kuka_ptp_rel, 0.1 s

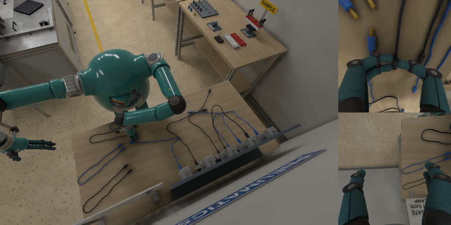R joints -14 100 59 108 110 -113 -64, 315 -464 256, 0 0 -100, 0 100 0, 126, tips 0 -75 146, 12 74 147, -12 74 147. L joints 111 26 -90 114 91 -80 102, 311 -26 18, 2 13 -99, -99 15 0, 7, tips 0 13 129, 12 -11 130, -12 -12 131. Torso joints 448. Base. Camera 709 23 974, -42 20 -88, 40 92 2

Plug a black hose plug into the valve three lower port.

L: PTP_REL {A1 1.46, A2 -0.05, A3 1.73, A4 -0.18, A5 1.72, A6 -1.22, A7 -2.54}
L: GRIP(0.0)
